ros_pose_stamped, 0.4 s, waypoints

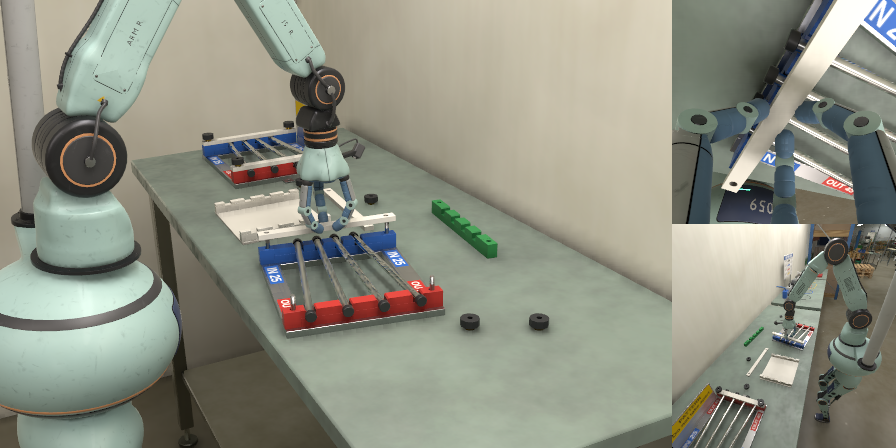R 403 30 76, 2 -1 -100, -19 -98 0, 24, tips 0 -22 146, 16 10 145, -16 10 145. Base. Camera -149 -1251 623, 38 85 -37, 91 -42 -4
pose: {position: {x: 0.4029, y: 0.0301, z: 0.0757}, orientation: {x: 0.995, y: -0.097, z: 0.009, w: 0.002}}
gripper: {position: 0.0238}
thumb: {thumb_x: 0.0000, thumb_y: -0.0224, thumb_z: 0.1461}
index: {index_x: 0.0161, index_y: 0.0099, index_z: 0.1453}
middle: {middle_x: -0.0156, middle_y: 0.0098, middle_z: 0.1451}
base: {forward: 0.0000, left: 0.0000, turn_left: 0.000}

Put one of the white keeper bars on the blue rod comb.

pose: {position: {x: 0.4032, y: 0.0298, z: 0.0740}, orientation: {x: 0.995, y: -0.097, z: 0.009, w: 0.002}}
gripper: {position: 0.0083}
thumb: {thumb_x: 0.0000, thumb_y: -0.0181, thumb_z: 0.1446}
index: {index_x: 0.0131, index_y: 0.0079, index_z: 0.1433}
middle: {middle_x: -0.0126, middle_y: 0.0078, middle_z: 0.1431}
base: {forward: -0.0001, left: -0.0002, turn_left: 0.000}
